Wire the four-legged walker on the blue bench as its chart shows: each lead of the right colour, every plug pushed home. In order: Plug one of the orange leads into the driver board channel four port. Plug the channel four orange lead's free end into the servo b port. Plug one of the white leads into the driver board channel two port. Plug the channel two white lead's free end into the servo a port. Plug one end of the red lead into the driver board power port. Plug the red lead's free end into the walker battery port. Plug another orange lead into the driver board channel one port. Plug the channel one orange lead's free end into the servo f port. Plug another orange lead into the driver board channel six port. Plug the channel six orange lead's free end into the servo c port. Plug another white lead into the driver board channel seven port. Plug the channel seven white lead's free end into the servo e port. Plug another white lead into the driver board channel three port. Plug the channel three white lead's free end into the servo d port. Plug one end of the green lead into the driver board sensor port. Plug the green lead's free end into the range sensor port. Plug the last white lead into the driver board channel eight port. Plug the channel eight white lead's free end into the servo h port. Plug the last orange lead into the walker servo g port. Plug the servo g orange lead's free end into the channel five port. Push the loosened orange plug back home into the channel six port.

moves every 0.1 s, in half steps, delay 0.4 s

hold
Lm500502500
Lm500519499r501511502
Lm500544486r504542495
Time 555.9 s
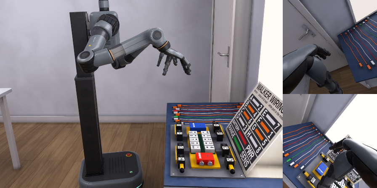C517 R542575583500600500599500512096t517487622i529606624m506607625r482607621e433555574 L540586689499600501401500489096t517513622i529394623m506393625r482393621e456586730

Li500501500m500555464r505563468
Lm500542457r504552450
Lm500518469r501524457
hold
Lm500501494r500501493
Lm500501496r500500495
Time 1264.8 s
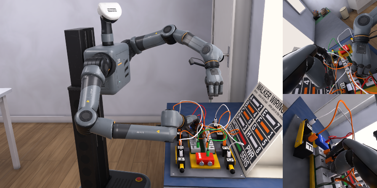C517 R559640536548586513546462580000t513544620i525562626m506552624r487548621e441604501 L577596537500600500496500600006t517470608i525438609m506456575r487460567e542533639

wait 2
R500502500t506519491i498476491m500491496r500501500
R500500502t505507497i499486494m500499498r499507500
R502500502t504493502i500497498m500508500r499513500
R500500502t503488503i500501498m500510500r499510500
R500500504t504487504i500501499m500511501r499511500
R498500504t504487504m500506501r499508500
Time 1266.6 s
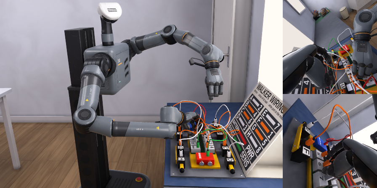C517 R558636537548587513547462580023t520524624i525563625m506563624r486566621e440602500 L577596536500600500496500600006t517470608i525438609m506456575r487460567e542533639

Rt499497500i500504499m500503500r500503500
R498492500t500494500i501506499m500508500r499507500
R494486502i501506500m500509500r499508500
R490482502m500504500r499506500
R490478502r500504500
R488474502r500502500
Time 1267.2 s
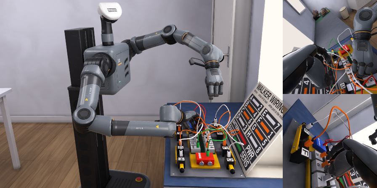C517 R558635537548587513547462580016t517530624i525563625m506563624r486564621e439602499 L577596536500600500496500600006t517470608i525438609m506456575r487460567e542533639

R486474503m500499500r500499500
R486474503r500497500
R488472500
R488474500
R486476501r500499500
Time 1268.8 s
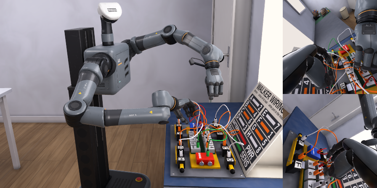C517 R550620538548587513547462580028t517525623i526569625m506569624r485569621e433592495 L577596537500600500496500600006t517470608i525438609m506456575r487460567e542533639

R498488500
R498488502r500498500
R498488502
R498488500r500498500
R498490500
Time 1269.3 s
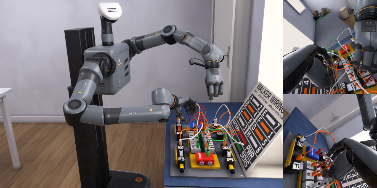C517 R550617538548587513547462580040t517519623i526575625m506575624r485578621e433591494 L577596537500600500496500600006t517470608i525438609m506456575r487460567e542533639

R498490500r500499500
R498488500
R498488500
R498488500
R498488502
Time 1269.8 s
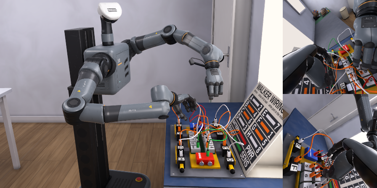C517 R549614538548587513547462580040t517519623i526575625m506575624r485576621e433589494 L577596537500600500496500600006t517470608i525438609m506456575r487460567e542533639

R498488502
R500488500
R498490500e500504502
R498492500e500506502
Re500500500
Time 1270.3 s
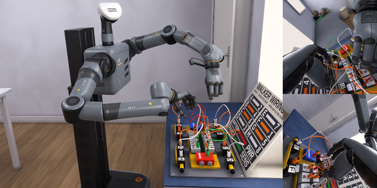C517 R549611538548587513547462580040t517519623i526575625m506575624r485575621e432587493 L577596537500600500496500600006t517470608i525438609m506456575r487460567e542533639

hold
hold
hold
R494480498 L498480508t500506500i501494500
R484458497 L499460518t500507501i501493500
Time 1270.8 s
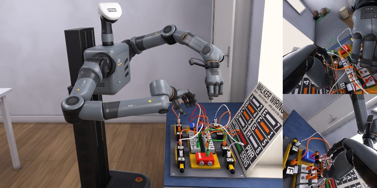C517 R548609538548587513547462580040t517519623i526575625m506575624r485575621e432587493 L577596537500600500496500600006t517470608i525438609m506456575r487460567e542533639

R476440495 L499440528t500506500
R469430487 L495432538
R461432465 L494434558
R454444440 L493446578
R451458422 L492462594
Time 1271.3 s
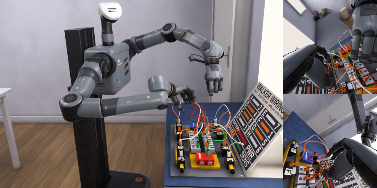C517 R546603537548587513547462580040t517519623i526575625m506575624r485575621e431585492 L577591539500600500496500600014t517475608i526432609m506456575r487460567e542530641

R453470412 L490474600
R452476408 L490482602
R452478408 L490484600502500500500
R452478408500500500500 L491486588
R455478412 L493488574
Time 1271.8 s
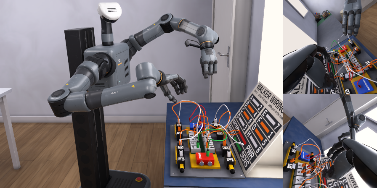C517 R535587523549586513547462580040t517519623i526575625m506575624r485575621e421580493 L575576559501600499496501600017t517476608i526431609m506456575r487460567e540518659

R459482419 L494490558
R465486431 L498492544
R474488445 L499496524
R480492459
R489496478
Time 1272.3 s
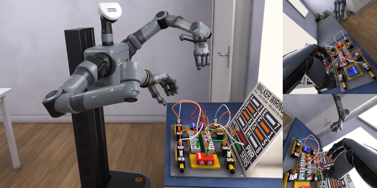C517 R522581498549586514546461579040t517519623i526575625m506575624r485575621e415582496 L572572583501600499495501600017t517476608i526431609m506456575r487460567e535513683

hold
R500500500
hold
hold
hold
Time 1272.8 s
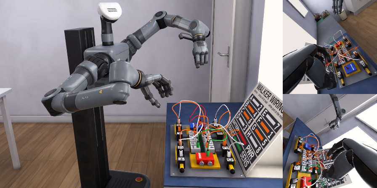C517 R516579487549586514547461580040t517519623i526575625m506575624r485575621e415580496 L572571587501600500496500600017t517476608i526431609m506456575r487460567e533513688

hold
hold
hold
hold
hold
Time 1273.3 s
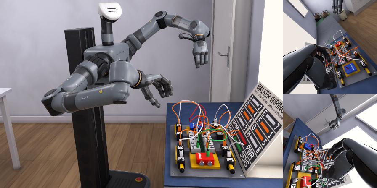C517 R516579487548586513547461580040t517519623i526575625m506575624r485575621e415580496 L572571587501600500496500600017t517476608i526431609m506456575r487460567e533513688

hold
hold
hold
hold
hold
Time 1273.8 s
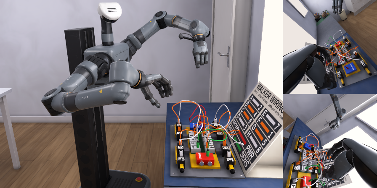C517 R516579487548586513547462580040t517519623i526575625m506575624r485575621e415580496 L572571587501600500496500600017t517476608i526431609m506456575r487460567e533513688

done
